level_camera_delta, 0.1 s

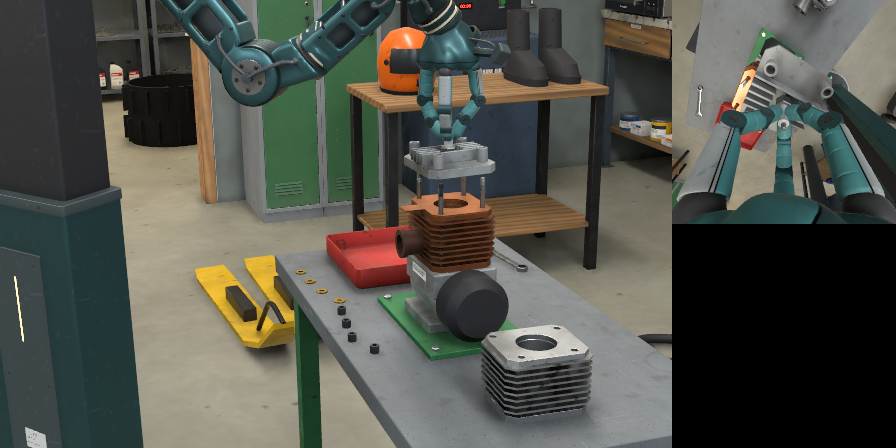R 159 322 1489, 0 100 0, -96 0 -28, 5, tips 0 -11 151, 9 5 152, -11 6 152. Base. Camera 664, -1 30 95, 100 3 0

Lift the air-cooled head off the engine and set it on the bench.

R488508455500500500542t500535472i459477455m542475454 B500500500
